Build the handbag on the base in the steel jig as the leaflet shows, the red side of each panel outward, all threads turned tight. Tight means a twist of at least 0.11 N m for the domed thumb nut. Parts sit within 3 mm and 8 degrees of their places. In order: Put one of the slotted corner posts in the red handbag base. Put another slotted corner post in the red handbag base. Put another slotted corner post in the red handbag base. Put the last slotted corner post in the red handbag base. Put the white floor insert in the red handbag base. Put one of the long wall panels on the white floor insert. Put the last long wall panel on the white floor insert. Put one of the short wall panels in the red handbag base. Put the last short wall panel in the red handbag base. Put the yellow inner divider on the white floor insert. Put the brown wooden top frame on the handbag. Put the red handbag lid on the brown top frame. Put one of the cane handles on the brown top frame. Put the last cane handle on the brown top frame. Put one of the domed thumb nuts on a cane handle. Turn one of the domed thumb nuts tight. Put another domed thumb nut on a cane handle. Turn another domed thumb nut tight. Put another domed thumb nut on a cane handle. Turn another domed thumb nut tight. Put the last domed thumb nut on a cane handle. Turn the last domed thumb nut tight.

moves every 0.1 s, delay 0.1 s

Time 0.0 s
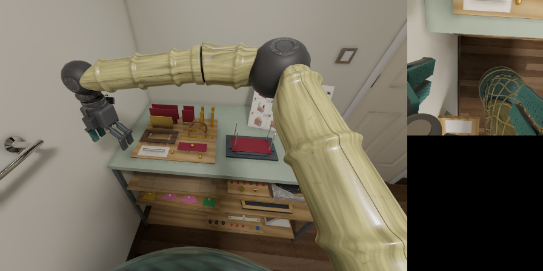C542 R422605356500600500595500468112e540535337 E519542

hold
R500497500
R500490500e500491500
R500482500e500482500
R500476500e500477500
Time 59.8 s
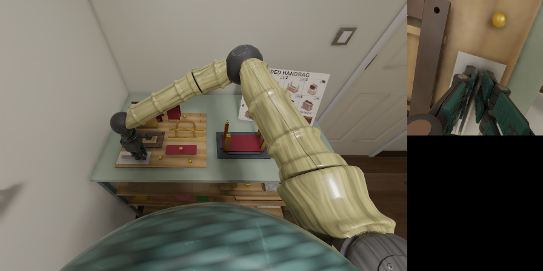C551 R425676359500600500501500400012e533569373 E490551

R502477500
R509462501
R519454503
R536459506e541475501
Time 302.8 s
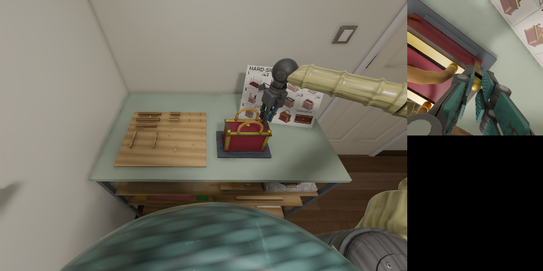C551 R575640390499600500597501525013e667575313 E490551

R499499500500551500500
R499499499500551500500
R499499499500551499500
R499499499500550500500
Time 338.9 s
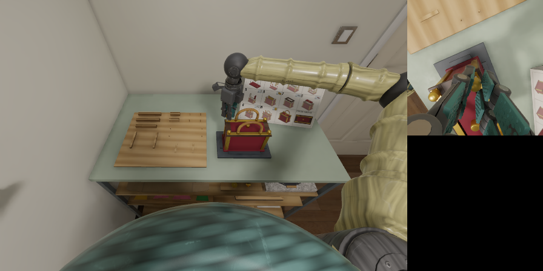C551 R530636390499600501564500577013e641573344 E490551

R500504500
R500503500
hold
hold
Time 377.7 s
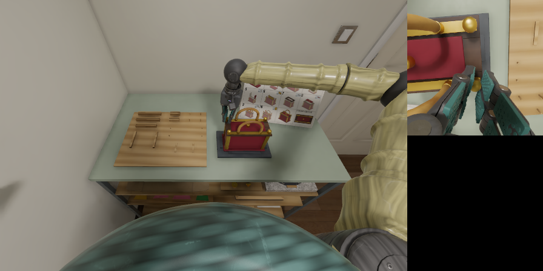C551 R530640390499600501410498544013e641572344 E490551

R499500500500496500500e500499500
Re500502500
hold
hold
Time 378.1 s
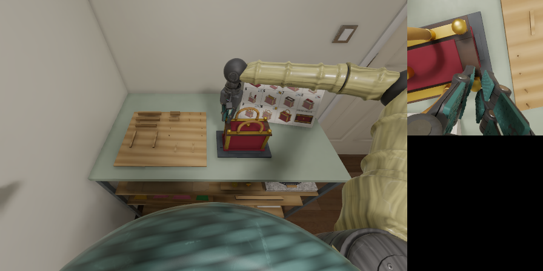C551 R530640390499600501413499550013e641572344 E490551

hold
R500499499500511500500
R500499499500523500500
R500499500500527500500
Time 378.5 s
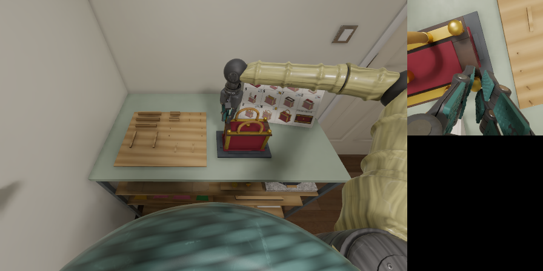C551 R530640390499600501419498559014e641571344 E490551

R499499500500527500500
R499500499500495500500
hold
hold
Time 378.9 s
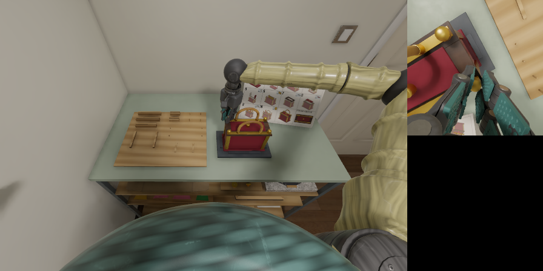C551 R530640390498600501427498568013e641570344 E490551

hold
R500499499500500500500
R500499499500500500510
R500500499500500500505
hold
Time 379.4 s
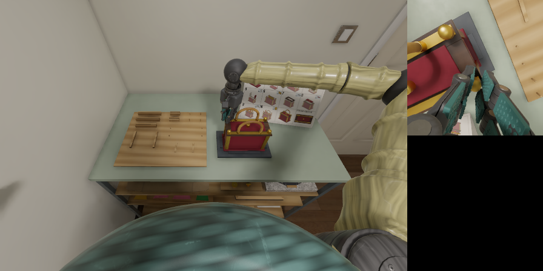C551 R530640390498600501426498568015e641570344 E490551

hold
hold
hold
R499490500e500490500
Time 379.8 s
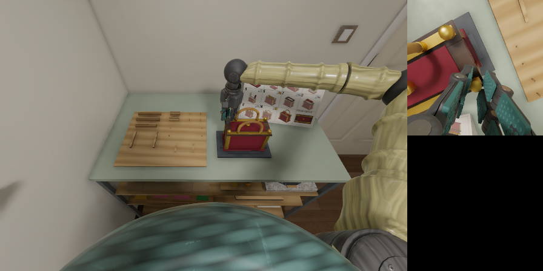C551 R530641390498600501426498568018e641570344 E490551

R499479500e499486500
R496466499e499486500
R491459497
R479460494
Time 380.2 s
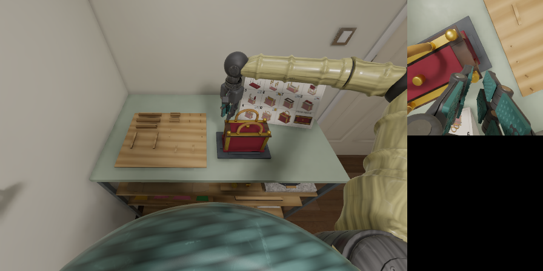C551 R529632390498600501426498568018e641568344 E490551

R468467490500500500531
R461474487
R460480486e472489519
R469486489e475494516
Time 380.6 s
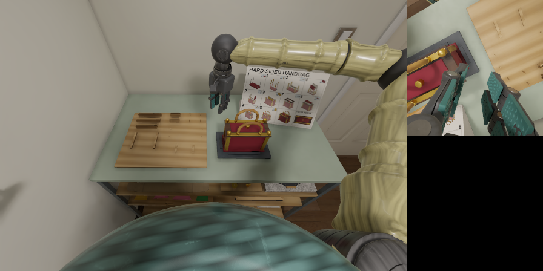C551 R516618385498600501426498568043e633560349 E490551

R480491493
R490495496
hold
hold
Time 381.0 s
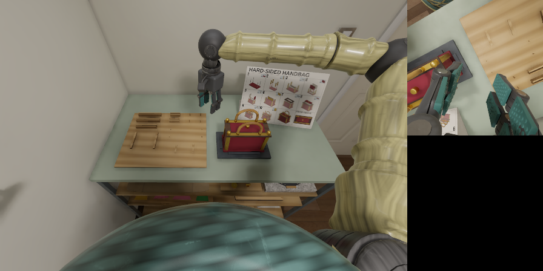C551 R508615382499600501426498568049e625557354 E490551

hold
hold
hold
hold
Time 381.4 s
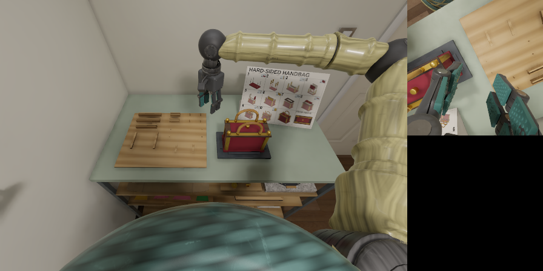C551 R508615382498600501426498568049e625557354 E490551

hold
hold
hold
hold
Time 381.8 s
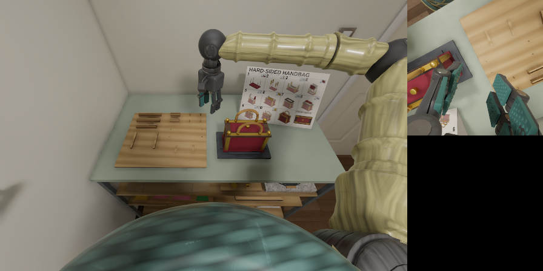C551 R508615382498600501426498568049e625557354 E490551

done
